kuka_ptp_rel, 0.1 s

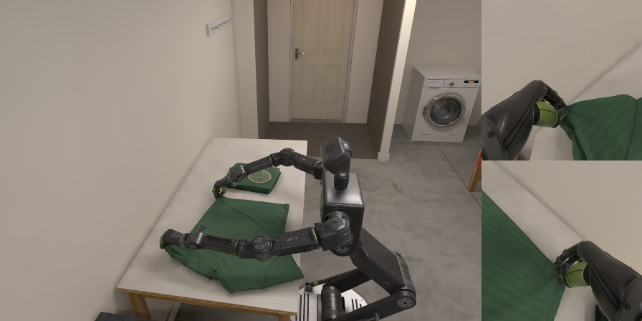R joints 88 43 -100 68 -116 36 -141, 699 -291 32, 20 2 -98, 98 6 20, 0, tips 17 50 120, 27 59 126, 4 56 124, -12 52 122, -28 54 109. L joints 78 16 -67 27 86 -19 -21, 824 201 95, 54 -14 -83, -80 22 -56, 0, tips 17 -47 121, 18 -58 126, 4 -52 123, -12 -50 122, -28 -52 109. Torso joints 316. Base. Camera 184 1284 1201, 20 -85 -49, -98 -19 -6

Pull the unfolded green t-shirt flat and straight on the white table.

R: PTP_REL {A1 0.19, A2 0.05, A3 0.06, A4 0.08, A5 0.18, A6 0.21, A7 -0.16}
L: PTP_REL {A1 -0.51, A2 0.03, A3 0.18, A4 0.29, A5 -0.01, A6 0.74, A7 -0.24}
